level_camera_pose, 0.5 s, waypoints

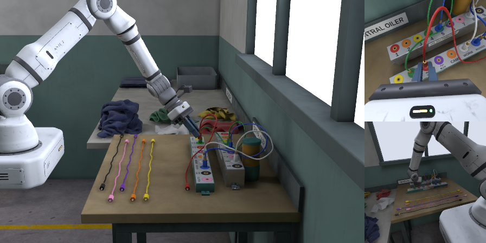R 57 478 1552, 64 74 -22, -35 2 -94, 13. Camera 1420, 0 27 96, 100 0 0
R514619638564574478465502406013

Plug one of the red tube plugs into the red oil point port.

R515623638565573478468500405000
